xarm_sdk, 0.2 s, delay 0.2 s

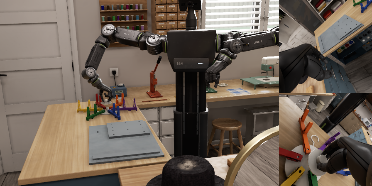R 104 -517 80, 0 -1 -100, -36 93 -1, 19, tips 14 22 105, 18 55 106, 4 51 106, -8 33 56, -18 32 50. L 422 98 246, 0 0 -100, -47 88 0, 12, tips 13 -22 105, 12 -57 106, 6 -37 62, -9 -33 56, -18 -33 50. Base. Camera 1788 1 557, -95 -17 -24, -17 98 -4
right.set_servo_cartesian([104.3, -517.1, 80.0, -179.3, -0.2, -159.1])
right.set_gripper_position(195)
right.move_thumb(13.8, 21.8, 105.0)
right.move_index(17.8, 54.7, 105.7)
right.move_middle(3.7, 51.2, 105.9)
right.move_ring(-8.5, 33.4, 56.0)
right.move_little(-17.6, 32.4, 50.1)
left.set_servo_cartesian([422.0, 98.1, 246.3, 180.0, 0.1, -152.1])
left.set_gripper_position(127)
left.move_thumb(12.7, -22.2, 104.8)
left.move_index(12.2, -56.9, 105.6)
left.move_middle(5.7, -36.8, 62.3)
left.move_ring(-8.5, -33.4, 55.6)
left.move_little(-17.7, -33.1, 50.3)
base.move(0.0, 0.0, 0.0)

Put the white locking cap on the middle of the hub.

right.set_servo_cartesian([90.5, -519.5, 54.4, -179.4, -0.9, -156.8])
right.set_gripper_position(38)
right.move_thumb(14.0, 32.6, 102.8)
right.move_index(17.4, 49.9, 104.4)
right.move_middle(4.1, 44.5, 103.1)
right.move_ring(-8.6, 33.5, 56.2)
right.move_little(-17.3, 32.3, 50.0)
left.set_servo_cartesian([422.4, 97.4, 246.2, 180.0, 0.2, -152.2])
left.set_gripper_position(123)
left.move_thumb(12.6, -22.3, 104.8)
left.move_index(12.1, -56.7, 105.6)
left.move_middle(5.7, -36.9, 62.4)
left.move_ring(-8.6, -33.4, 55.6)
left.move_little(-17.4, -33.1, 50.5)
base.move(-0.1, 0.0, 0.0)
